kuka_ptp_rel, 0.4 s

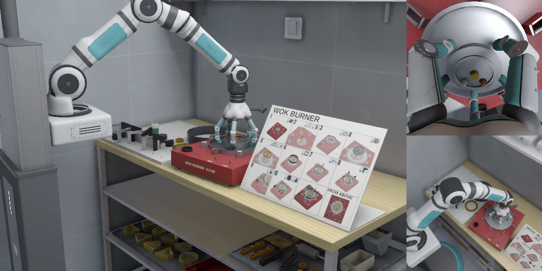R joints 16 43 89 0 48 157, 635 -166 96, 0 0 -100, -99 -12 0, 114, tips 0 -65 146, 62 -20 147, 38 52 146, -38 53 147, -62 -20 146. Torso joints 688. Base. Camera -443 -1584 626, 53 80 -28, 84 -55 -1

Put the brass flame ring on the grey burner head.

PTP_REL {A1 -0.01, A2 -2.26, A3 -0.13, A4 0.00, A5 2.38, A6 0.02}
GRIP(113.5)
